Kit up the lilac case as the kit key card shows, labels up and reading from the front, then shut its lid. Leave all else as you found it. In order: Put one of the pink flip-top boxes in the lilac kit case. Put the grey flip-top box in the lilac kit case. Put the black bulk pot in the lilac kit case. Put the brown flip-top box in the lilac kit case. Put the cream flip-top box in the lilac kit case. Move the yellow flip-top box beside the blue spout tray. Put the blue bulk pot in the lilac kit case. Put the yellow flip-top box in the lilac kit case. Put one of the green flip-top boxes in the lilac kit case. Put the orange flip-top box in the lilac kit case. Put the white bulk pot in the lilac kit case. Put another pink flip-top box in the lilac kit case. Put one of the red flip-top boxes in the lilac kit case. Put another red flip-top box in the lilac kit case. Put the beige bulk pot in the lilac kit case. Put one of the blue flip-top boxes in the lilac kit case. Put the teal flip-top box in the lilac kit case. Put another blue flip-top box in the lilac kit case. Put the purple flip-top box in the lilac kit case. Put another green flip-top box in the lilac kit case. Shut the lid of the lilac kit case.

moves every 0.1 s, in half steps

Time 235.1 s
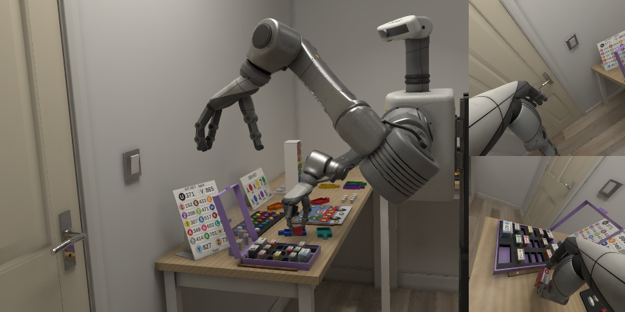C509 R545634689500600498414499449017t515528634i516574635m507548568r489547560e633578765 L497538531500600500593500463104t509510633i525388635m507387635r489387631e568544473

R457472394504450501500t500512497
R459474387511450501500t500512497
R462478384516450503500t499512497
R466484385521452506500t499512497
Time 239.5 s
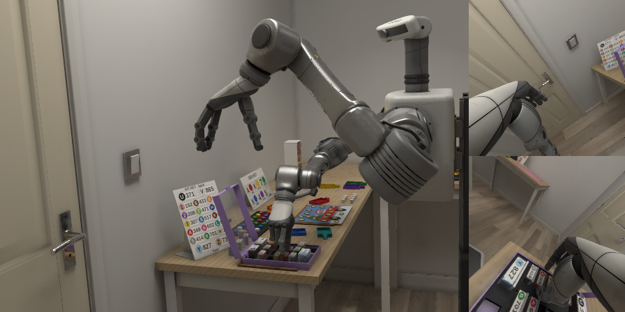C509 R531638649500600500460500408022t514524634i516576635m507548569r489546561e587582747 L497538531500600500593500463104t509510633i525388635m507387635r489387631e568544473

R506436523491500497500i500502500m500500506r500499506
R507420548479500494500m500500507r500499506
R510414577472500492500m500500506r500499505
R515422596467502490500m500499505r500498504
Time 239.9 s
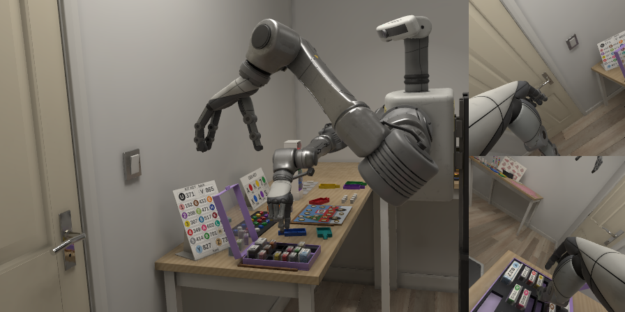C509 R532624658503599488460490409024t514523634i516578635m507548577r489545568e593568757 L497538531500600500593500463104t509510633i525388635m507387635r489387631e568544473

R517428604467502490500m500499503r500499503
R517430604472502490500m500500502r500499502
R519432603477502493500
R520434605481500494500
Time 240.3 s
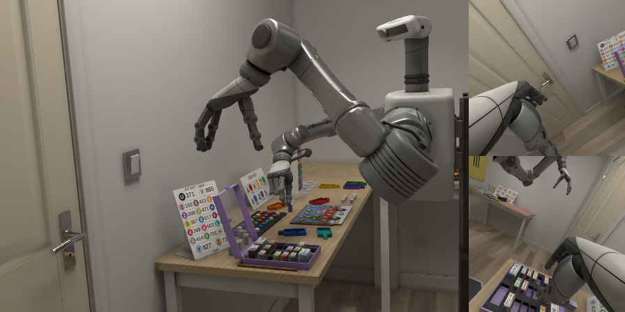C509 R537607681508594466457473414024t514523634i517579635m507547580r489543571e611555768 L497538531500600500593500463104t509510633i525388635m507387635r489387631e568544473

R520436605486500496500
R522436606491500497500
R524438606
R524438604502500499500
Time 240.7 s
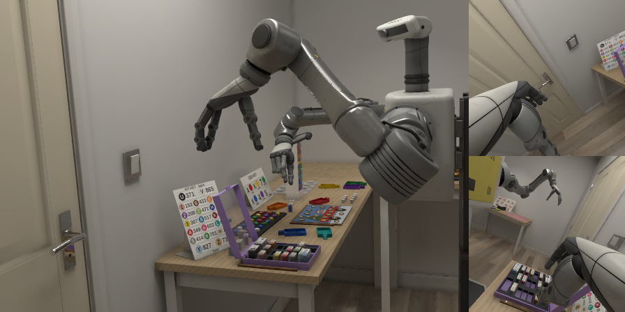C509 R541595700509592461456468416024t514523634i517579635m507547580r489543571e626548771 L497538531500600500593500463104t509510633i525388635m507387635r489387631e568544473

R523438602506502500500
R523436602511502501500e539448504
R525438603516500503500e534442501
R525438603520500504500
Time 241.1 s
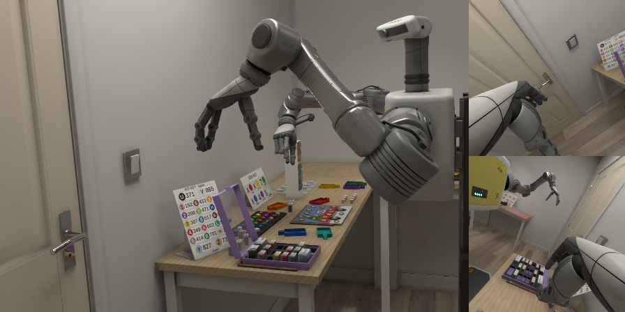C509 R546580725506595469456475414024t514523634i517579635m507547580r489543571e636537772 L497538531500600500593500463104t509510633i525388635m507387635r489387631e568544473

R524440599525502505500
R523442596529502505500
R522450587529500505500
R521458575527500506500
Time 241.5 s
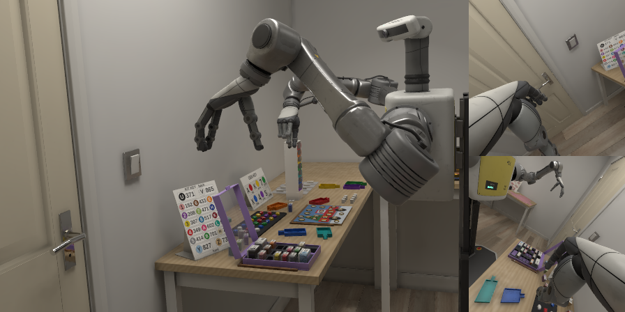C509 R550569745501599488456490411024t514523634i517579635m507547580r489543571e643528771 L497538531500600500593500463104t509510633i525388635m507387635r489387631e568544473

R516468562523502505500
R513476546520502502500
R509486527513500500500
hold
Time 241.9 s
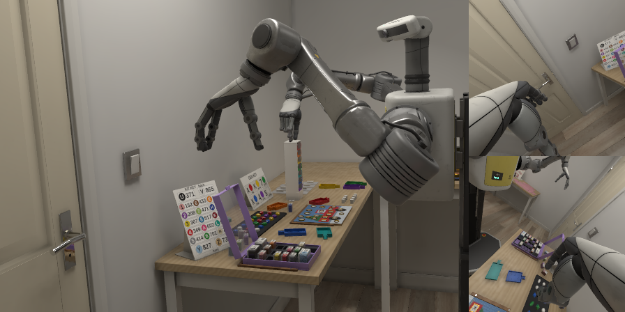C509 R552565753500600499456499410024t514523634i517579635m507547580r489543571e646525771 L497538531500600500593500463104t509510633i525388635m507387635r489387631e568544473

hold
hold
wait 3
R501498497
hold
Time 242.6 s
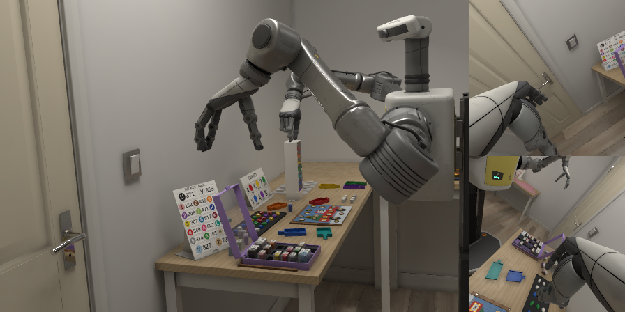C509 R552565753500600500456499410024t514523634i517579635m507547580r489543571e646525771 L497538531500600500593500463104t509510633i525388635m507387635r489387631e568544473

hold
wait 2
L501504502499504498500
L496512506499512496500e489506504
L489522512498522494500e477516507
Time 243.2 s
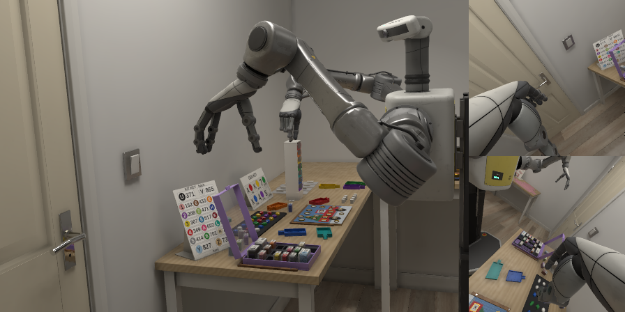C509 R552565753500600500456499410024t514523634i517579635m507547580r489543571e646525771 L496540532502600499590498457104t509510633i525388635m507387635r489387631e567545473

L485530518498532492500e468516513
L481538525498542492500e465520514
Re500500500 L477542533499550492500e453522517
L474546542500556494500e449524523
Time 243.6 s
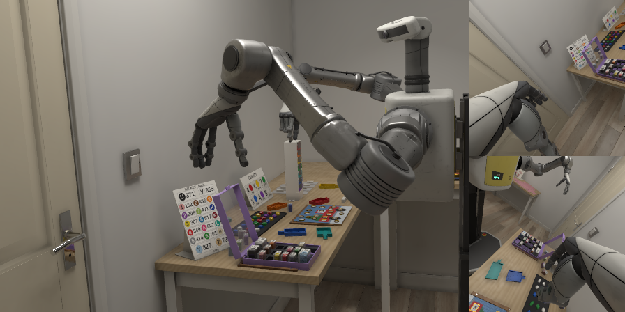C509 R552565753500600500456500410024t514523634i517579635m507547580r489543571e646525771 L491549538508600496571491430104t509510633i525388635m507387635r489387631e559549477

L473544551501560496500e440518530
L473546559503566497500e439516533
L471540566506568500500e435510538
L474536569507566502500e435506540
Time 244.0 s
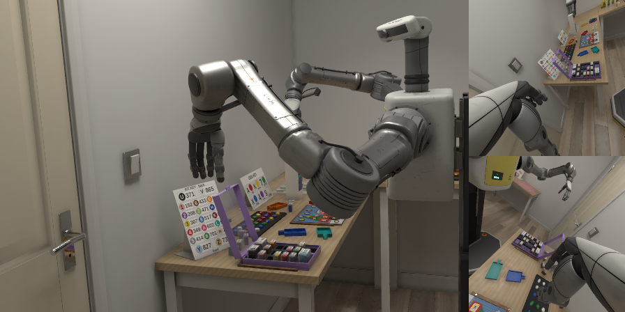C509 R552565753500600500456500410024t514523634i517579635m507547580r489543571e646524771 L486558549508599494535491407104t509510633i525388635m507387635r489387631e546552484

L476530569508564504500e438502541
L480524568508560506500e444494540
L485518562510552505500e449492538
L488512554508544506500e455492536
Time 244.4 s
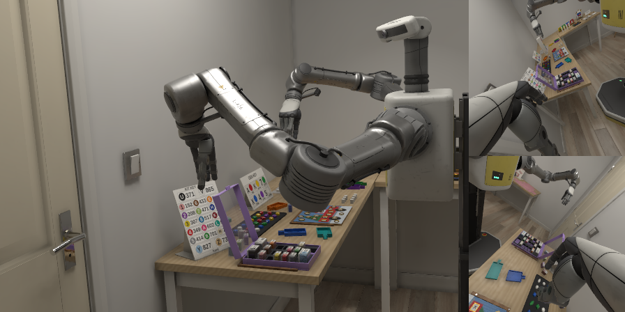C509 R552565753500600500456500410024t514523634i517579635m507547580r489543571e646524771 L480564565503600497488497401104t509510633i525388635m507387635r489387631e534550492

L492508545508536506500e464494531
L494506532506528504500e472490524
L498504520505518503500e483492514
L501500508
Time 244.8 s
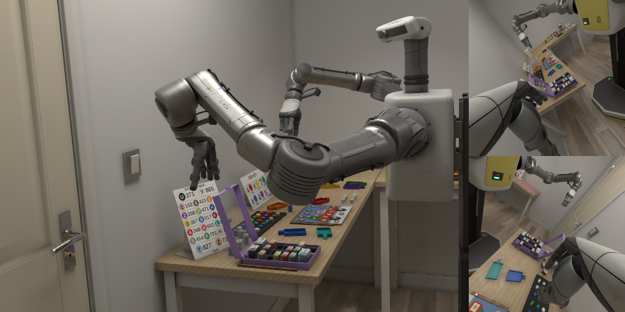C509 R552565753500600500456500410024t514523634i517579635m507547580r489543571e646524771 L479565571500600500470500404104t509510633i525388635m507387635r489387631e529548497

hold
L502498499501500502500
L502498499
hold
hold
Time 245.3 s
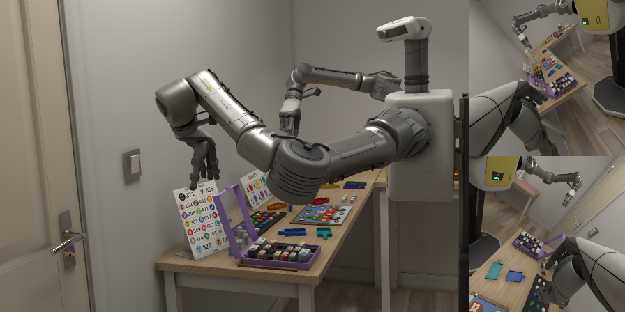C509 R552565753500600500456499410024t514523634i517579635m507547580r489543571e646524771 L478565572500600501470500405104t509510633i525388635m507387635r489387631e528548497

hold
L506496498
hold
hold
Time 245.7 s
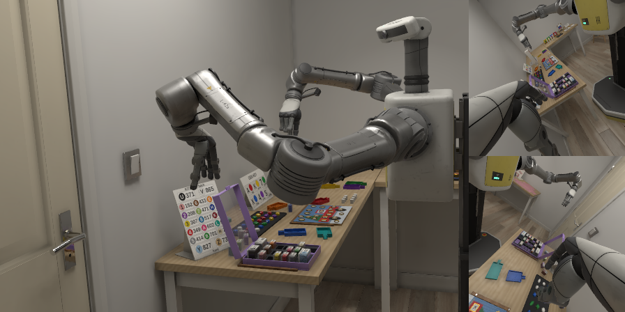C509 R552565753500600500456499410024t514523634i517579635m507547580r489543571e646524771 L479565572499600501470500405104t509510633i525388635m507387635r489387631e529548497

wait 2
Li499500500m500507500r500502500
Li496500500m499528494r499521500
Li493500500m499554474r499555485
Li493500500m500556451r500563458
